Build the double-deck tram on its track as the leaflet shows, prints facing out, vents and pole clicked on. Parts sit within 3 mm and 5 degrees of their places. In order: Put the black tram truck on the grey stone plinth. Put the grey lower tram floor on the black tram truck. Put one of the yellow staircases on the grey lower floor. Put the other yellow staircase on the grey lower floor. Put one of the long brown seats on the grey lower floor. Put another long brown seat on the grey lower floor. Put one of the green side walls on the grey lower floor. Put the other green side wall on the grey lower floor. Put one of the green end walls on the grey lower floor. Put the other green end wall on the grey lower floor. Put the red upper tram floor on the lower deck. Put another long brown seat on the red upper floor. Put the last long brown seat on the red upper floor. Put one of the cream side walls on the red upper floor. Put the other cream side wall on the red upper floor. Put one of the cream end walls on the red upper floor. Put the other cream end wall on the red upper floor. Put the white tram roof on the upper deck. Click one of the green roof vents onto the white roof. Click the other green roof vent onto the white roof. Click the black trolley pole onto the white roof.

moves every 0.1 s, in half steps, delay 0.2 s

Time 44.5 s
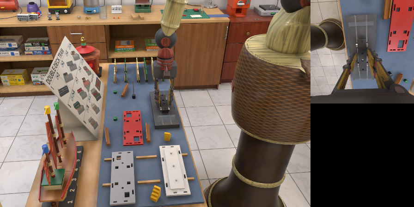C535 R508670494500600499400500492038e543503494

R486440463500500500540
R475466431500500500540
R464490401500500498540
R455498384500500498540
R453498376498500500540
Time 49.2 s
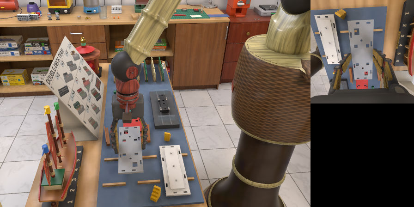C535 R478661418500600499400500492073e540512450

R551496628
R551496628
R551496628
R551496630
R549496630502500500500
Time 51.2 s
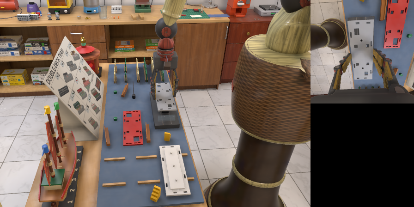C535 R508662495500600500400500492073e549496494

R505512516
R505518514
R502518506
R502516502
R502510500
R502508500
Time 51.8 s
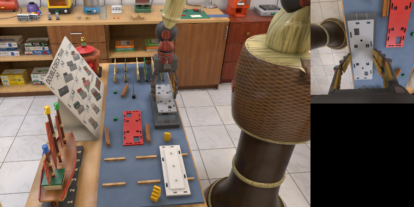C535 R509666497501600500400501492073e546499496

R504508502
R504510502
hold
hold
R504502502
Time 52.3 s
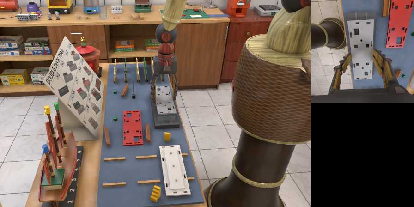C535 R508667497500600500400500492073e545500496

R504496502
R504494502
hold
R504496502
R504502502
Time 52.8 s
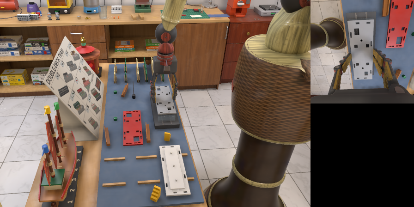C535 R508667497500600500400500492073e546500496

R504506502
R504508500
R504510500
hold
hold
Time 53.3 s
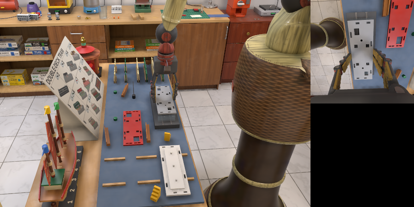C535 R508667497500600500400500492073e546500496

R504502502
R504496502
R502494500
hold
R502496502
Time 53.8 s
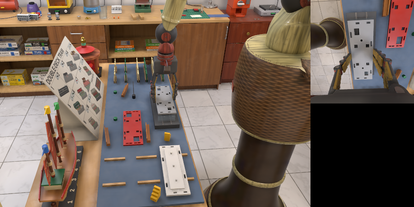C535 R508667497500600500400500492073e546500496

R502502502
R502506502
R502508502
R502510502
hold
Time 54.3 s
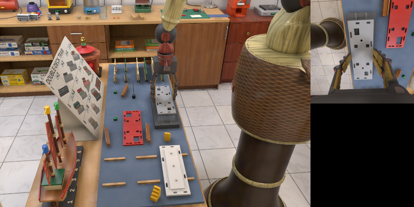C535 R508667497500600500400500492073e545500495

hold
R502502502
R502494502
R504494502
R508494502
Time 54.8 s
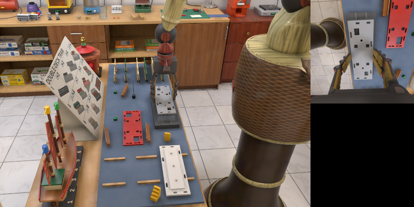C535 R508667497500600500400500492073e545500496

R510498502
R506502502
R502506502
R502508502
R502510502
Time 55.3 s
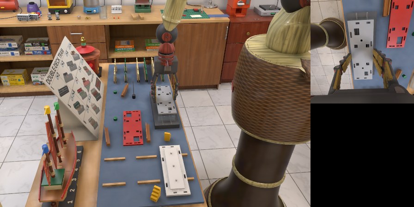C535 R509667497500600500400500492073e546500496

hold
hold
R502502502
R502494502
R500494502
R500494504
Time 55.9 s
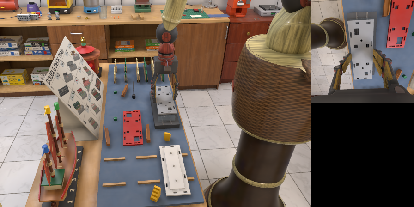C535 R509667497500600500400500492073e546500496

R502498504
R504502502
R504506500
R502508500
R502510500
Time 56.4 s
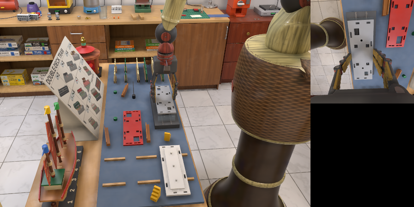C535 R508667498500600500400500492073e546500496

hold
hold
R504502500
R504494500
R504494498
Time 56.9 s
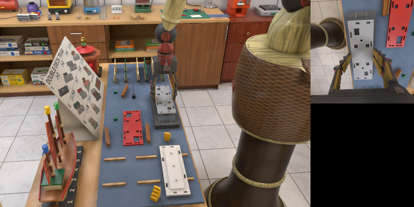C535 R508667498500600500400500492073e545500496

R504494498
R504498498
R504502500500500500500
R502506502
R502508502
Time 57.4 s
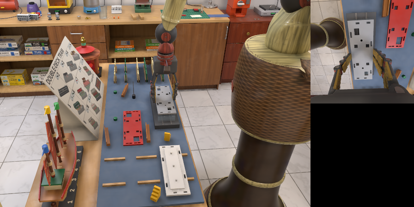C535 R508667497500600500400500492073e546500495

R502510502
hold
hold
R502500502
R502494502
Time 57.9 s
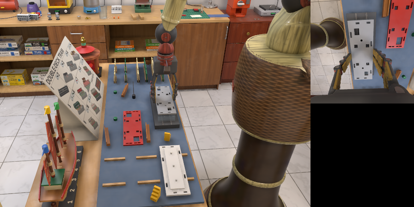C535 R508667497500600500400500492073e545500495

R502492498
R504490492
R504494492
R502498496
R500504500
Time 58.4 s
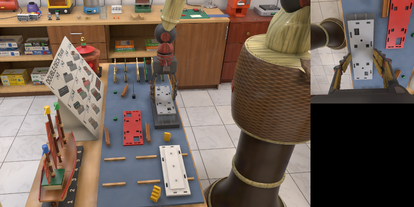C535 R508667496501600500400501492073e546499495

R500506500
R502506502
R502506502
hold
hold
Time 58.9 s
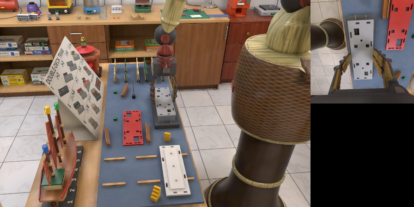C535 R508668495501600500400501492073e545501494

R502496502
hold
hold
hold
hold
